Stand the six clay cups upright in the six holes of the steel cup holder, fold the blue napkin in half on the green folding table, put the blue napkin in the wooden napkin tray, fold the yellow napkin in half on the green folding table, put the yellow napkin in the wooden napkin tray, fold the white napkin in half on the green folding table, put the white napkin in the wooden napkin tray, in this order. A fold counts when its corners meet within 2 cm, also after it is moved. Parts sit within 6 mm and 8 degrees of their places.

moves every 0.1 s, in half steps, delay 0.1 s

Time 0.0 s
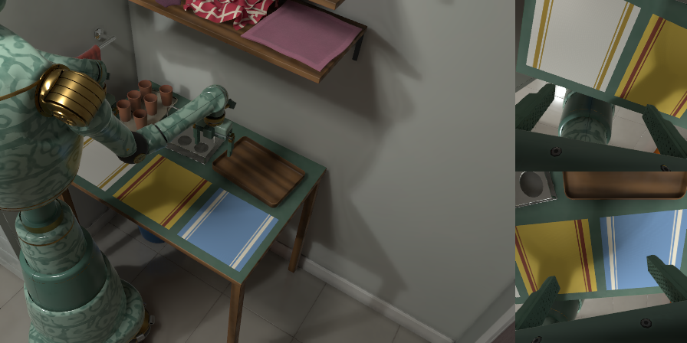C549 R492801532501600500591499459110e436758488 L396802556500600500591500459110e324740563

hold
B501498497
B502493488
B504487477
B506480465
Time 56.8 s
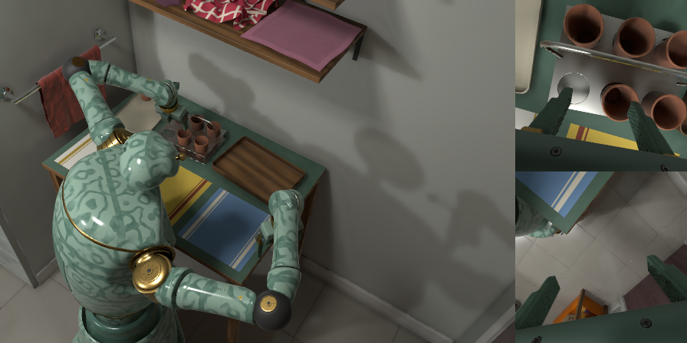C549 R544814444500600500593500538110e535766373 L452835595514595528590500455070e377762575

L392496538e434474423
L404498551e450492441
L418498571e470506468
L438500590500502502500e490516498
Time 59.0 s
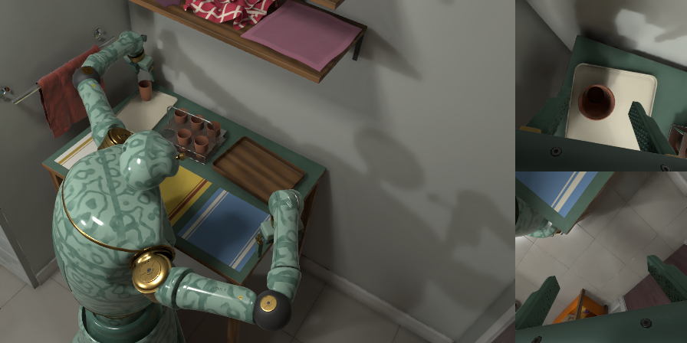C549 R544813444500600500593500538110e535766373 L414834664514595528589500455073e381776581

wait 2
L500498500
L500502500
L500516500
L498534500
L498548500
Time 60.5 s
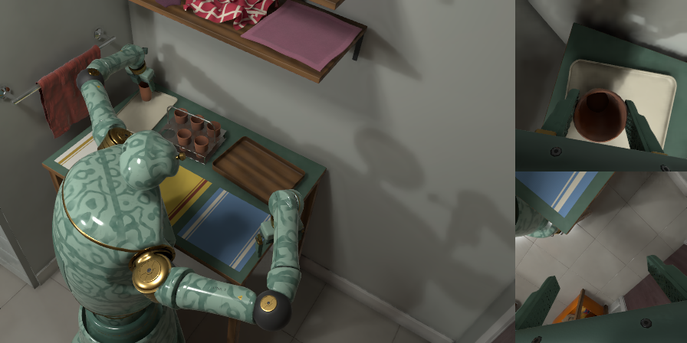C549 R544813444500600500593500538110e535766373 L414849664514595527589500455054e383779582

hold
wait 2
L499498498
hold
hold
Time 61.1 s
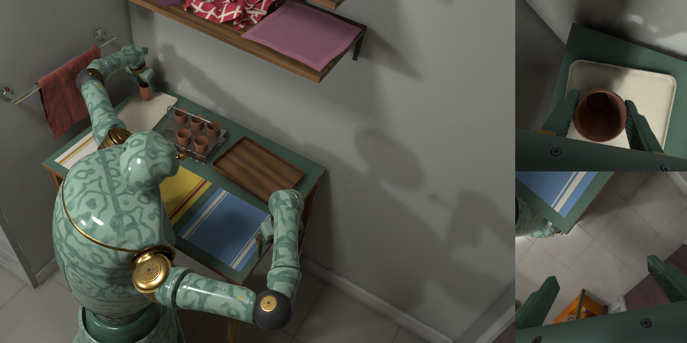C549 R544813444500600500593500538110e535766373 L414849664514595527589500454054e383779582

L498498500
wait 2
L500478500
L501456496
L505436481
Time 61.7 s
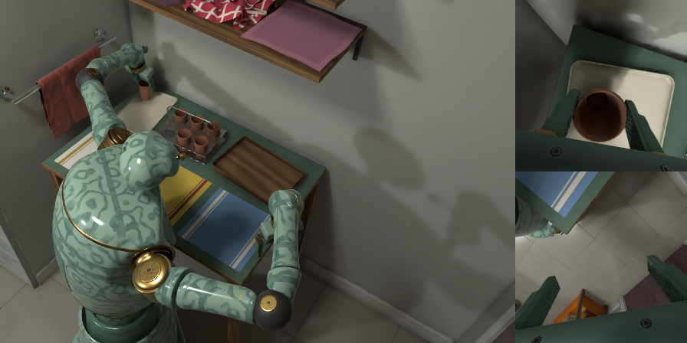C549 R544813444500600500593500538110e535766373 L414846664514595527589500454054e383779582

L511428463
L517442436e455464465
L525468413500500500500e450462457
L527488404e455462456
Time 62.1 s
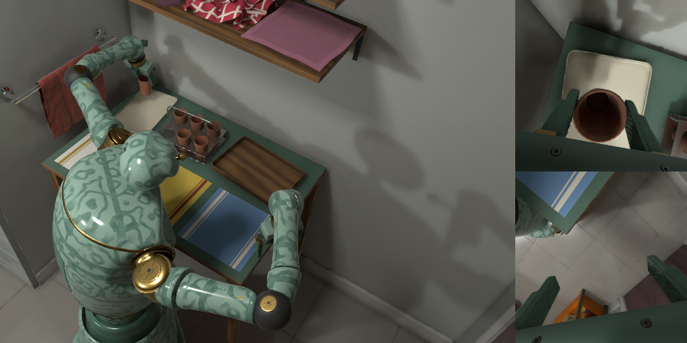C549 R544814444500600500593500538110e535766373 L417834654513595528589501455054e376772577

L528496400e463462458
L528500400e470464460
L530502398498498500500e476466463
L530502398e481470467
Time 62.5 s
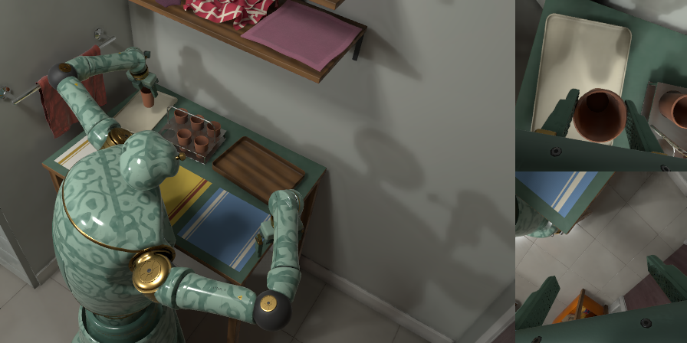C549 R544814444500600500593500538110e535766373 L422833633513595529589501455054e367764568

L532502399e485472470
L540500407e496478483
L553500414e507482497
L565502427e521490517
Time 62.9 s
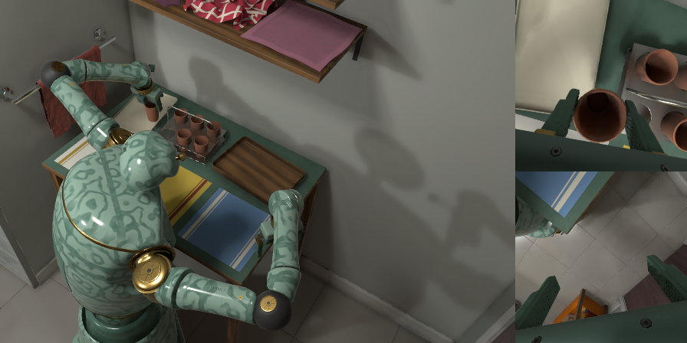C549 R544813444500600500593500538110e535766373 L430833613513595528590501456054e364758562

L571502441e530498532
L561502461
L545500476
L523500489
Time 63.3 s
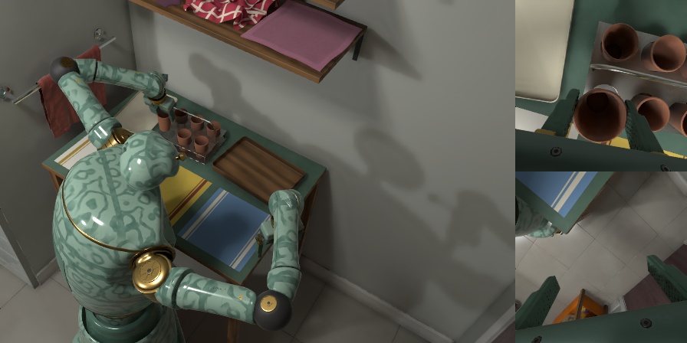C549 R545814444500600500593500538110e535766373 L443834602513595528590501456054e370757567

hold
L500498500
hold
L500502500
L498520500
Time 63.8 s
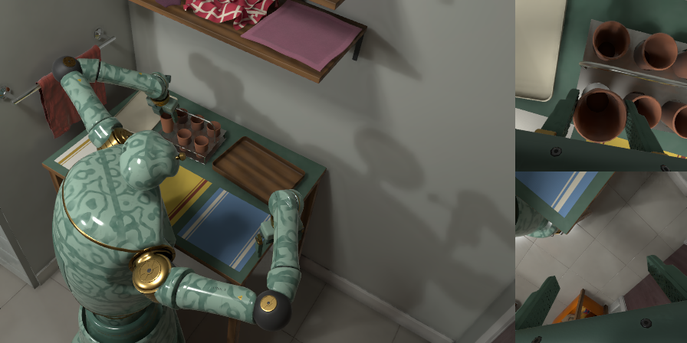C549 R544813444500600500593500538110e535766373 L445833601513595528590500456054e372757569

L499540498500498498500
L499554498
L499560498
L498550500
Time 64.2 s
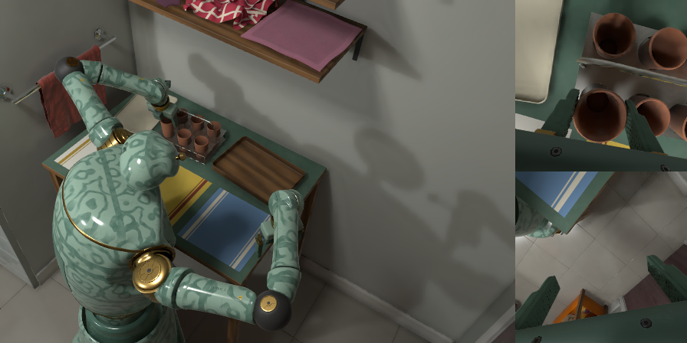C549 R544813444500600500593500538110e535766373 L445841601514595528590500456054e373760571

L500532500e504518511
L498514500
hold
hold
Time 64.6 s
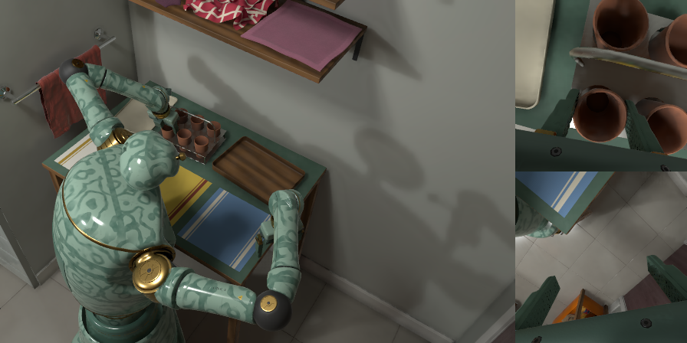C549 R544813444500600500593500538110e535766373 L445849601514595528590500456054e375763573

hold
L500498500500500500511
hold
hold
hold
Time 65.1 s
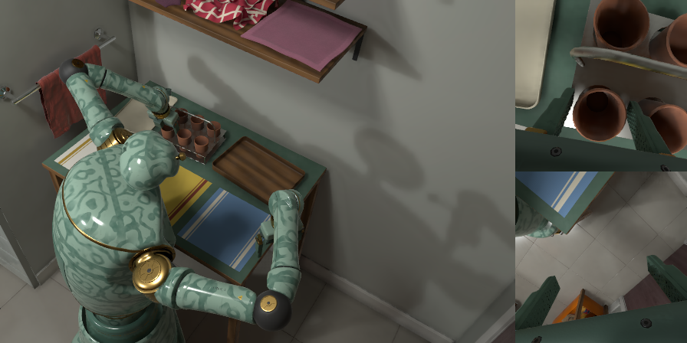C549 R544813444500600500593500538110e535766373 L445849601514595528590500456065e375763573

R497508503500500500491 L500490498
R495524511 L500470498500502500500
R493540519500500500486 L506450491500508502500
R490550524 L517438479500516502497
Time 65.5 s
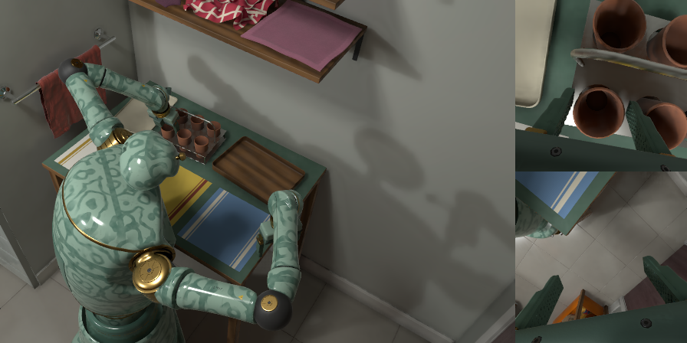C549 R544816445500600500593500538101e535768374 L445846601514595528590500456065e374762573

R490554526500500500487 L528448468501524504500
R489556528 L537472457501532506500e509510512
R491556529500500500487 L540494454499536506495
R491554529 L540500454499536506500
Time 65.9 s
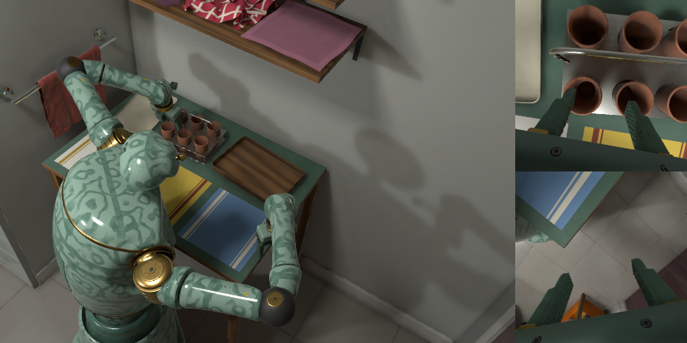C549 R542827451500600500593500538074e538773379 L451836595515595526581503441062e374760572

R490554526500500498487 L540500454501534506500
R490554526 L540500454501534506500
R492550525500500500492 L540500454499536506495
R493544521 L540500454499536506500
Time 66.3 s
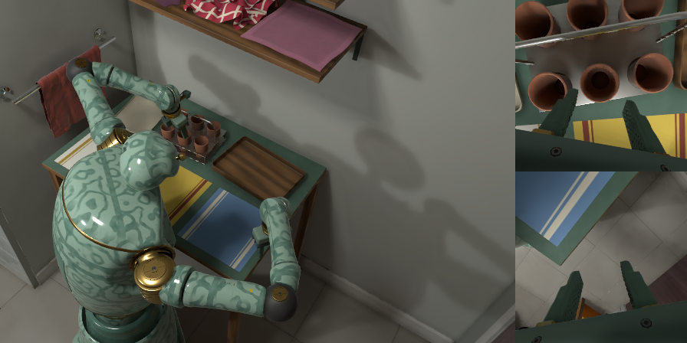C549 R540839457500600500593500538048e541780385 L459836585517596522563507423057e380765578

R495530513 L538500453499534504497
R497512505 L538500453501536504500
R498502501 L538500453501536506497
L540500454499534506500
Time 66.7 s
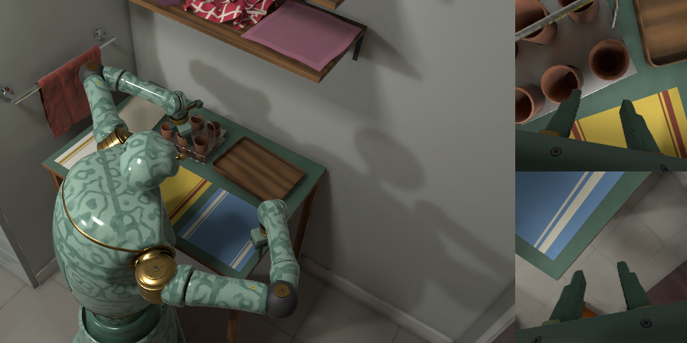C549 R539846460500600499593500538040e542784388 L469836574518597517536509407046e391778586

L540500454499534506500
L538500453501534506500
L537500455501534506495e571570513
L535500457501534506500
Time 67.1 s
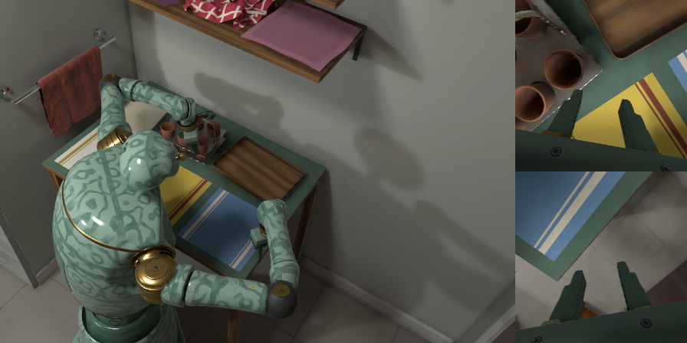C549 R539846460500600499593500538040e542784388 L476836565517598512514510402046e401791589

L530500462501530504500
L523500471500522502500
L514498483500512502500
hold
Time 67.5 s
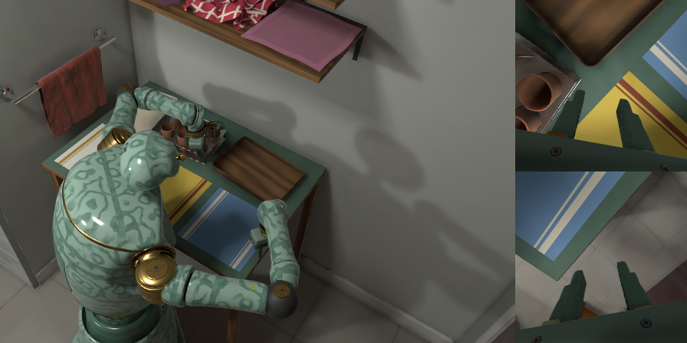C549 R539846460500600499593500538040e542784388 L483837557516598509493510401041e414800590

hold
hold
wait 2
L498502500
hold
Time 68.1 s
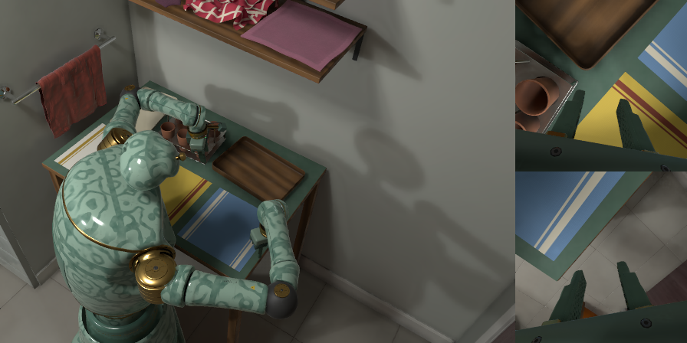C549 R539846460500600499593500538040e542784388 L483836556516598509491510401041e416801590

hold
hold
L500500498500502500500
L506502491498506501500
L516506477491512502500e521508499
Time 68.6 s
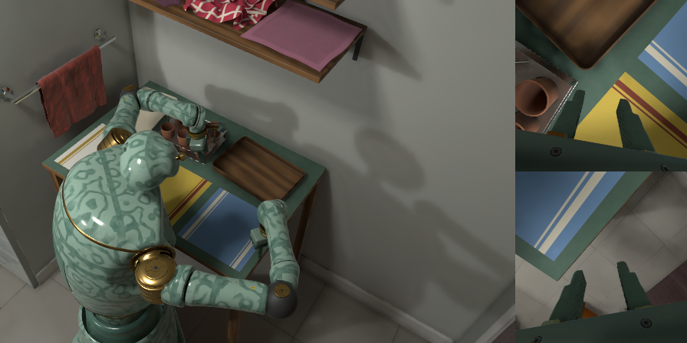C549 R539846460500600499593500538040e542784388 L483837556516598508490510401041e416801590

L528510459487520501500e535508498
L539512441485530503500e552506498
L546514427483538504500e571504494
L553512416483546504500e582496493
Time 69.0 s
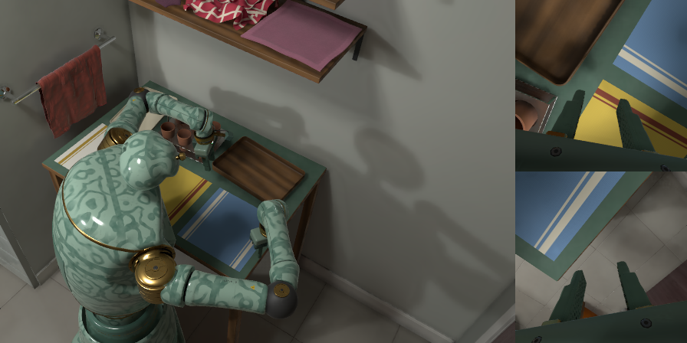C549 R539846460500600499593500538040e542784388 L490839546514599496472500404041e423803589

L555510408485552503500e592486487
L553508408489554502500e597472482
L547508413495554503500e598458476
L545510424500554502500e596444469
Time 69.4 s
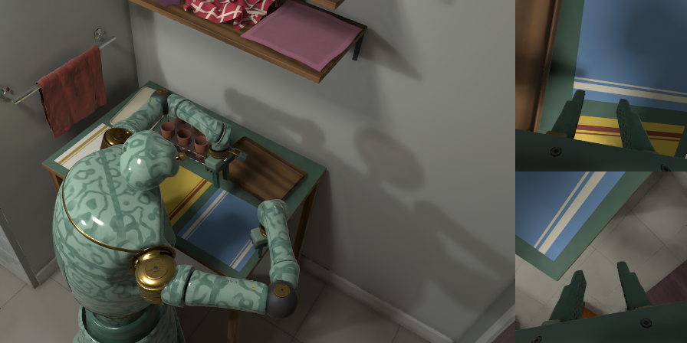C549 R539846460500600499593500538040e542784388 L501842527506598484439491421041e443800586

L543510440506550501500e586434465
L538512460510544500500e575430462
L534510477515538499500e561428461
L531508491515532497500e548432462
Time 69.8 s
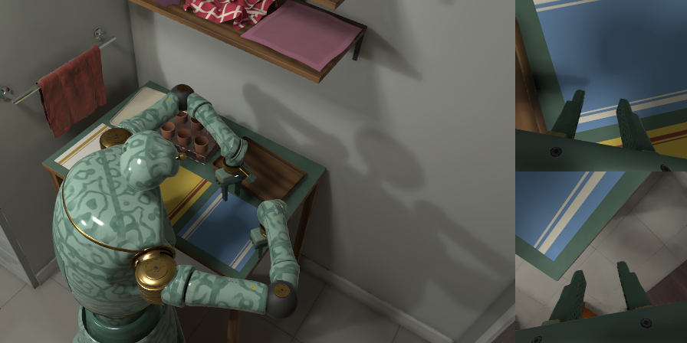C549 R539846460500600499593500538040e542784388 L510845516499599488416493447041e462787578

L527504500515524497500e534444469
L521502507513516497500e522456476
L515500508509510498500e515466481
Le506484491
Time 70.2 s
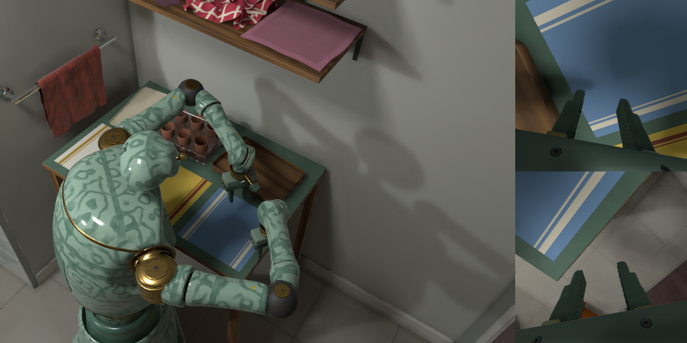C549 R539846460500600499593500538040e542784388 L515846516500600499408499461041e470775571

hold
L500498500
hold
hold
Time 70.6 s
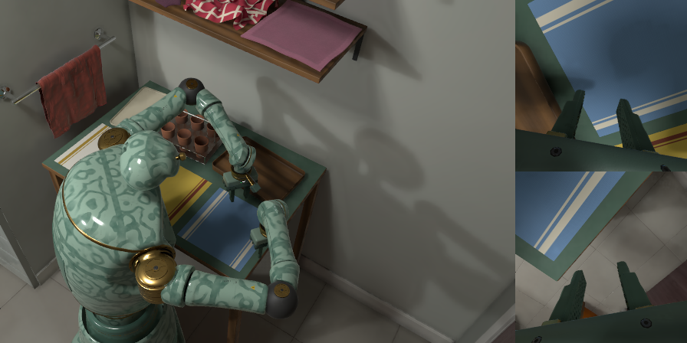C549 R539846460500600499593500538040e542784388 L516846517500600500408500462041e471773570

hold
B500499501
B499495508
B498488520
B496480533
B495472546
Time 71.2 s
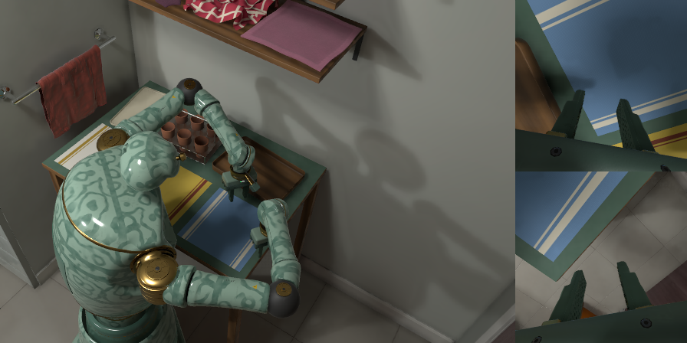C549 R539846461500600499592500540040e544784389 L515846517500600500409500459041e468773569

B495465556
B495459565
B494455571
B494453576
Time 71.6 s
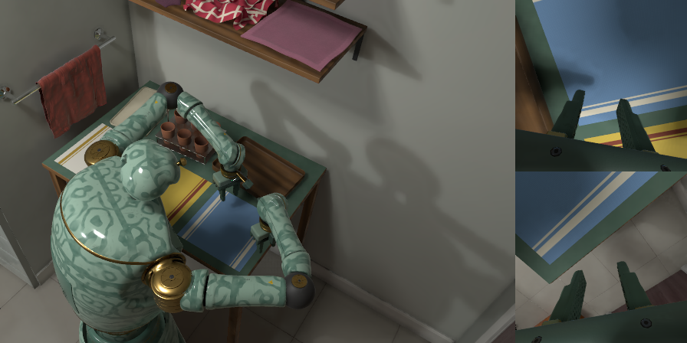C549 R539846466500600499584500554040e555784396 L506846518500600500416500445041e452773562

B494452577
B494453576
B494456572
B494460566
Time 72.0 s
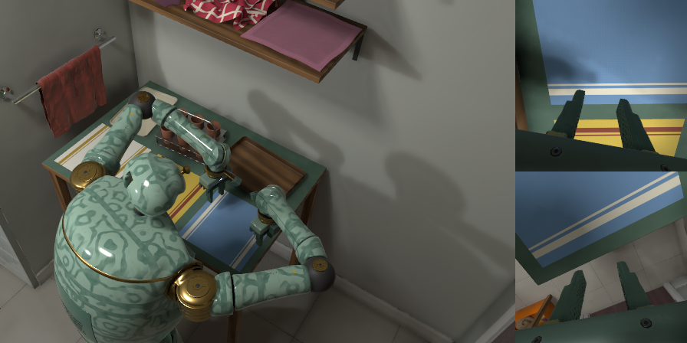C549 R538846474500600499570500572040e569784409 L494846516500600500431500428041e431773547

B495465557
B496471546
B496479534
B497487521
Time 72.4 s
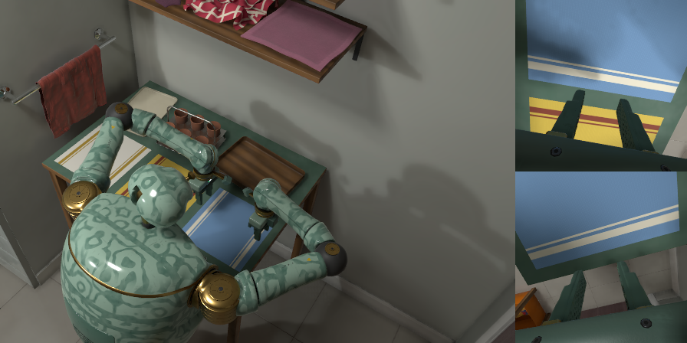C549 R536846479500600499556500583040e577784421 L485846513500600500444500417041e417773533

B499495508
hold
hold
hold
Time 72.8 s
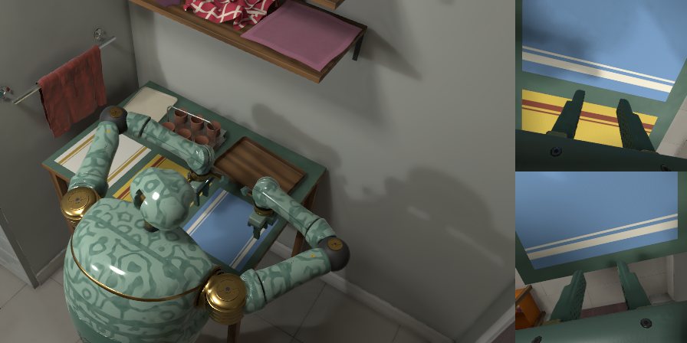C549 R535846480500600499553500585040e579784424 L483846513500600500447500415041e415773530

R499502498 L499500498
R500514500 L500514500
R500532502 L500532502
R498552501 L498548501502500500500
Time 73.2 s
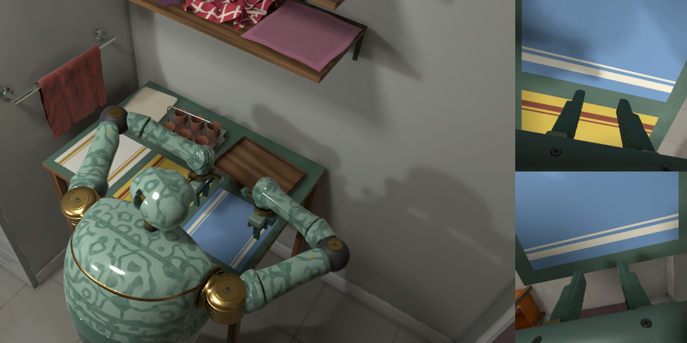C549 R535847480500600500553500585040e579785424 L483847513500600500447500415041e415773530

R498562501 L497558503
R498558501 L498558501
R498550500 L498548501
R498536500 L498534500
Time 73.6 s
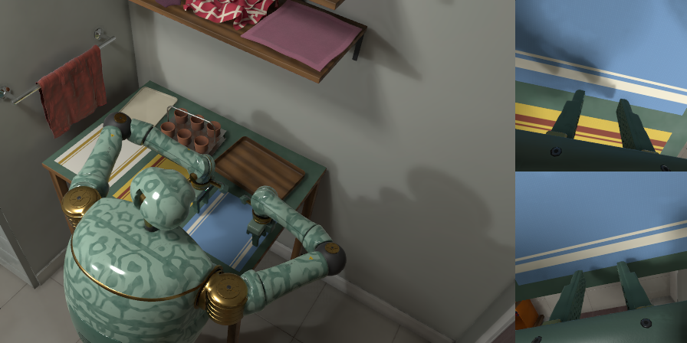C549 R535859481500600499553500585040e578793425 L483859513500600500447500415041e417781531

R500526498500500500492 L500526500502500500491
R500512500 L500514500
R500510498500498500490 L500508502500498500490
R502510500500498500490
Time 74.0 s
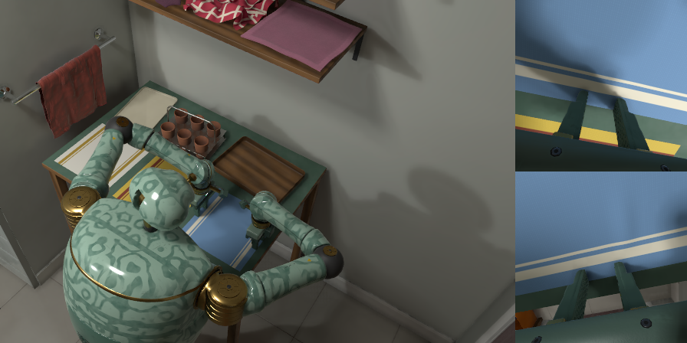C549 R535864481500600500553500585034e577796425 L483863513500600501447501415033e417784531

R502510500500500500490 L499508504500500500490
R502510500500502500490
R502510500500500500490 L500508502502500500491
R502510500498500500491
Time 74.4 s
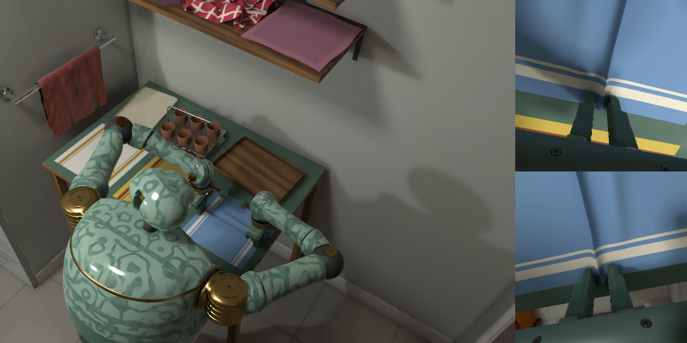C549 R534864481500600500553500585018e577796425 L483863513500600500448500415017e417784531

R502510500498502500493
R502510499500500500500
hold
L500508502500498500500
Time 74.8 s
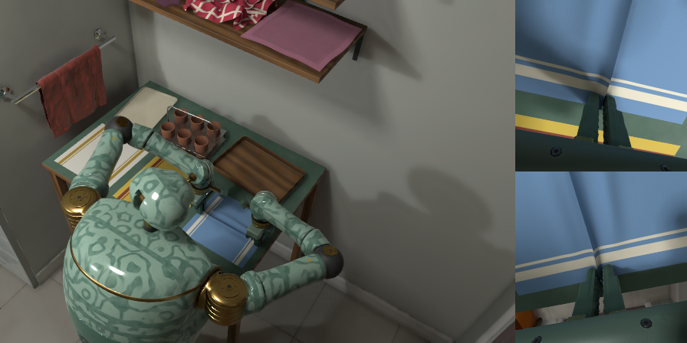C549 R535864481500600500552500585006e578796424 L483863513500600501448501415007e417784531

hold
hold
R502502499 L500502502
R502496499 L500496502
R502492499498500500495 L500492502502500500495
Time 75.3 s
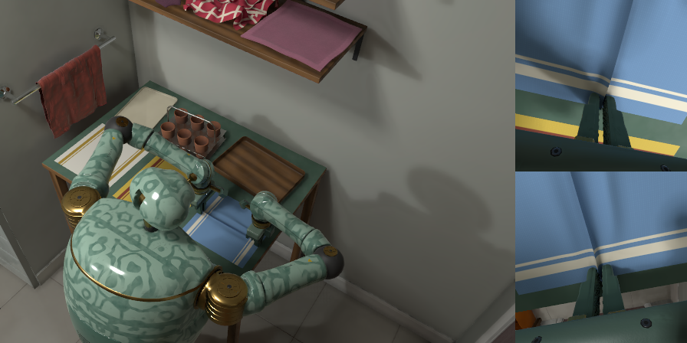C549 R535864481500600500552500585006e578796424 L483863513500600500448500414006e417784531

R499490498 L500490500
L498492500500500500500
hold
L500500500
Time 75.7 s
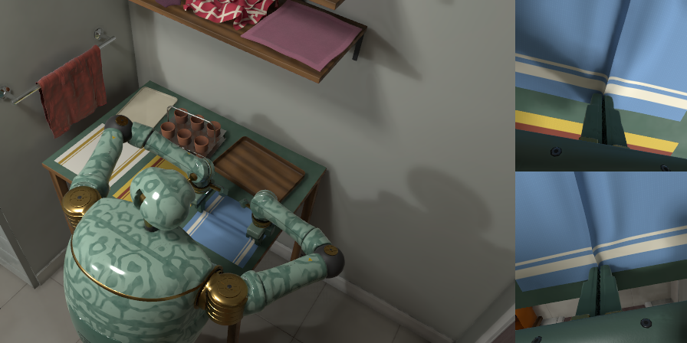C549 R535863481500600499552501585002e578795425 L483862514500600501448501414002e417783531

R500498500
hold
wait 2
R499480498 L497478497
R496458493502500499500 L496456493500502500500
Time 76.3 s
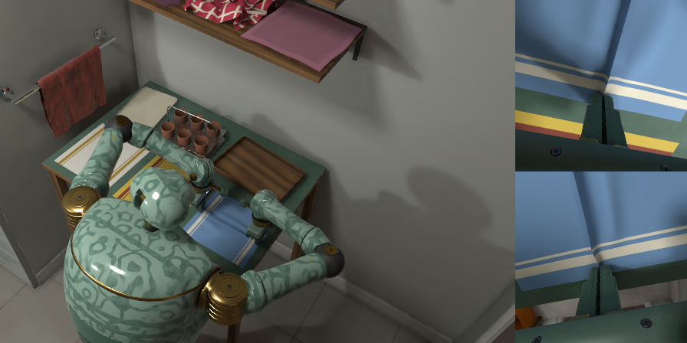C549 R535863481500600499552501585002e578795425 L483862514500600501448501414002e417783531

R489440479 L489440479
R481434467500502500500 L480434464500502502500
R475432457 L473432457
R470434452 L472434454
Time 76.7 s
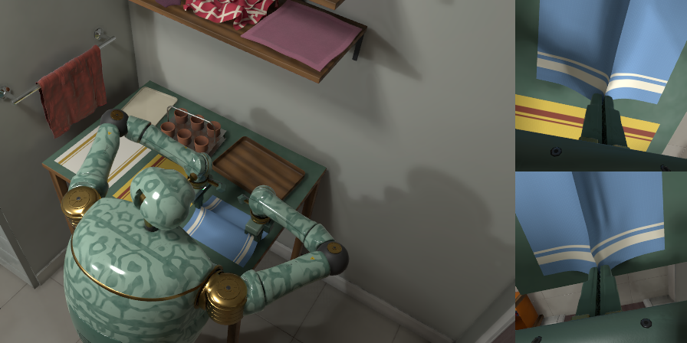C549 R533851477501600501553499585002e579788423 L480851510500600501447501415002e414775530

R469434449 L470434452
R470436452 L472434452
R477446460 L477446460
R481460469 L482460471
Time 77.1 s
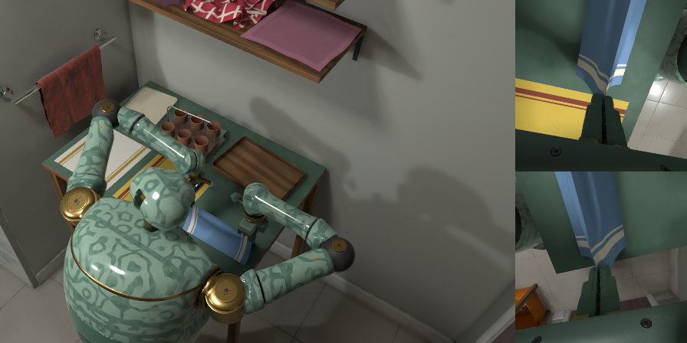C549 R526838467501600501553499585002e580777419 L474837500500600501447501415002e410764528

R490480483 L490480483
hold
hold
L500498500
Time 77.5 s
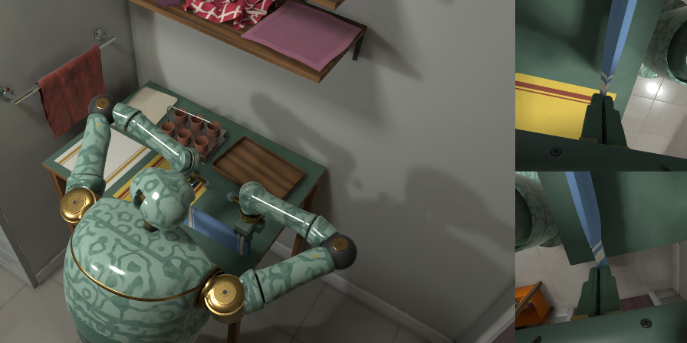C549 R524832463500600500553500585002e580772418 L472831496499600501447500415002e409760527

hold
hold
R504508509 L506508510
R513520524500498500500 L515522524500500498500
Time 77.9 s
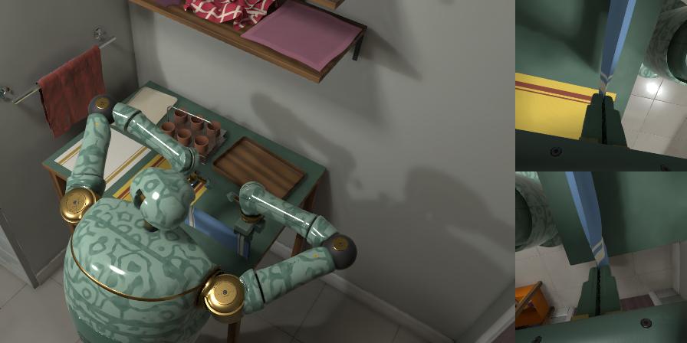C549 R524832463500600500553500585002e580772418 L472831496499600501447500415002e409760527

R522528538 L524532538
R528532548 L528534548
R531534552 L531534551
R531538551 L531538551
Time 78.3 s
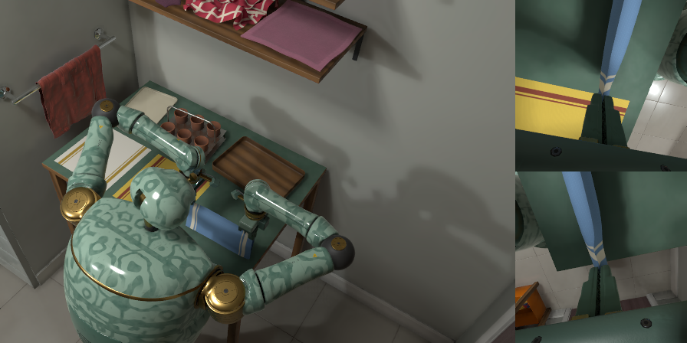C549 R528838471500600499553501585002e580777421 L477837503500600500447500415002e411766529

R530544548 L530544548
R526548545 L527550543
R525550543 L525552541
R525552541 L525552541
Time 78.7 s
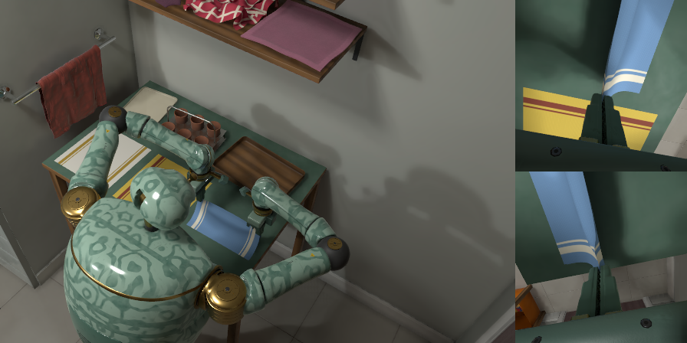C549 R535847481500600499553501585002e578785424 L483847514500600500447500415002e415774530

R527552541 L525550541
R525550541 L525550541
R522540538 L522542536
R517530531500500500524 L518530529500500498524
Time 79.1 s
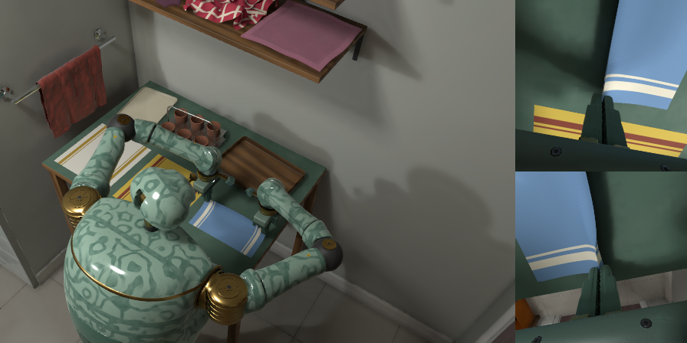C549 R541858490500600499552501585002e576793428 L489858523500600500447500415002e420782530

R510516519 L512516519500498498500
R504504509502498500536 L504504507502496500536
R500486502 L502486500502498500500
R498470500502502499506 L500470498500502500540
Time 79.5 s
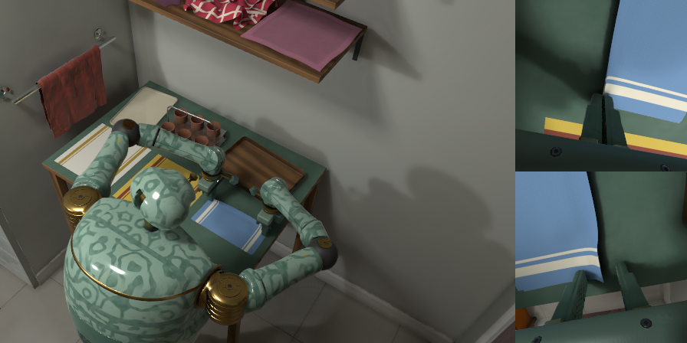C549 R543863495500600499552501586038e574796431 L491862527500600501448500414002e422786530

R496462501 L503462497500502500525
R493462503 L505462495500502500500
R493472503 L505472495
R496486501 L503486497
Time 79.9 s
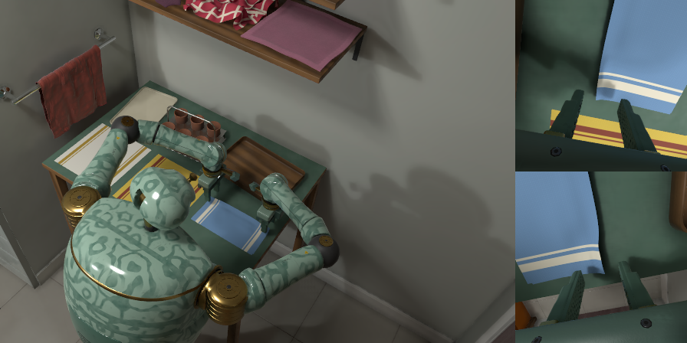C549 R542855495501600500553499585044e574791431 L492854527500600501447501415044e422781530

hold
hold
R500500498 L498500500
R500510498 L498510500
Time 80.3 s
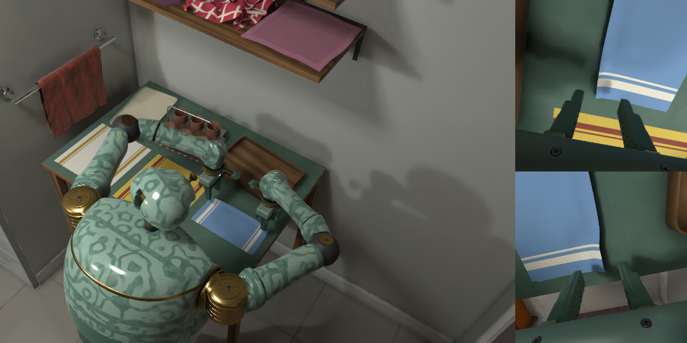C549 R542855495500600500553500585044e574791431 L493854527500600501447500415044e422781530

R500522498 L498522500
R500528498498500501500 L498530500
R500530498 L499530498
R500528500 L499528498
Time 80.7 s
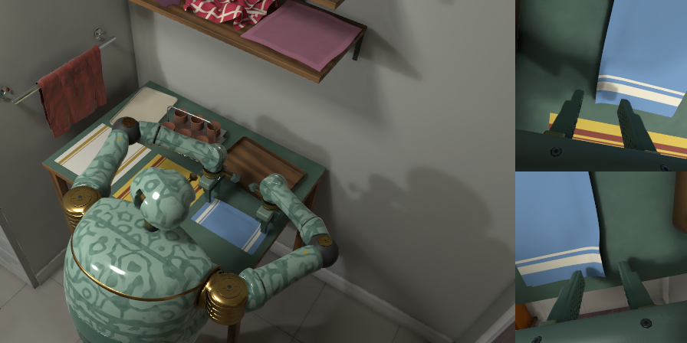C549 R542859495500600499553501585044e574793431 L492859527500600501447500415044e423784530

R500524498500500500484 L499524498500500500484
R500512500 L500514500
R500504498500498500483 L500504500500498500471
hold
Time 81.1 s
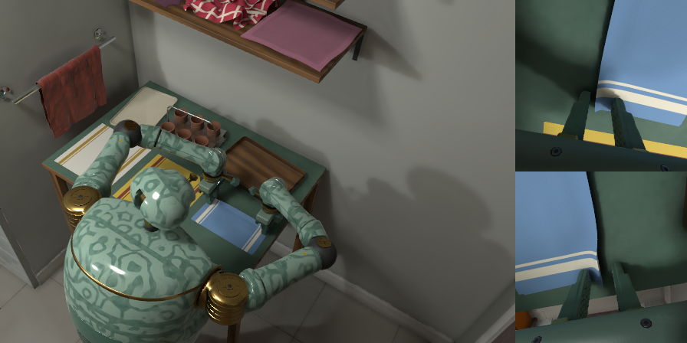C549 R542864495500600499552501585013e573797432 L492863527500600501448500415013e423787530

R498498500500502500494 L499498498500500498493
R498498500500502500494 L499498498500500498493
R500498500500498500495 L498498500500500500495
L500498500e504492499
